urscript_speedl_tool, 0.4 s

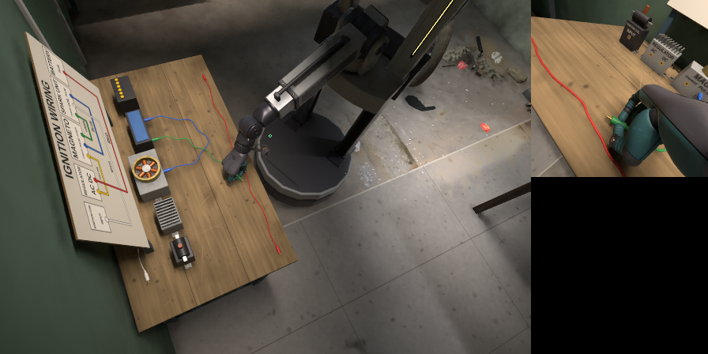R 57 1195 525, 20 98 -10, -70 7 -72, 0, tips 18 37 104, 19 56 103, 7 32 71, -8 28 65, -17 31 57. Base. Camera 2019, 13 91 40, 99 -14 0

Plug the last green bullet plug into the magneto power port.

speedl(in_tool([-0.009, 0.009, -0.102, -0.03, 0.05, 0.51]), a=5)
rq_move(255)
set_thumb([0.000, 0.000, 0.000])
set_index([0.000, 0.000, 0.000])
set_middle([0.000, 0.000, 0.000])
set_ring([0.000, 0.000, 0.000])
set_little([0.000, 0.000, 0.000])
set_base([0.000, 0.000, 0.000])
